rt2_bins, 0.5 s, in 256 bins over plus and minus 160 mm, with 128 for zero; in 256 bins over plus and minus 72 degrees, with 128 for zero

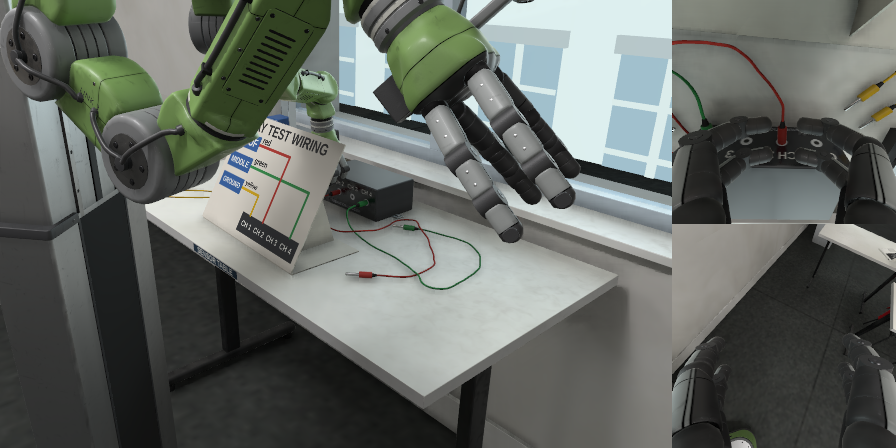R 538 -389 462, 65 -28 -71, -22 -96 18, 126, tips 18 -74 147, 18 74 147, -18 74 147, -18 -74 147. L 170 682 82, 6 9 -99, -78 62 1, 24, tips 18 20 131, 18 -20 130, -18 -19 131, -18 20 130. Base. Camera 467 -818 609, -16 91 -39, 98 18 0

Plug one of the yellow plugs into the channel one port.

0 128 128 128 128 128 128 0 128 128 128 128 128 128 128 128 128 128 128 128 130 149 159 142 125 104 208 128 128 128 128 128 128 128 128 128 128 128 128 128 128 128
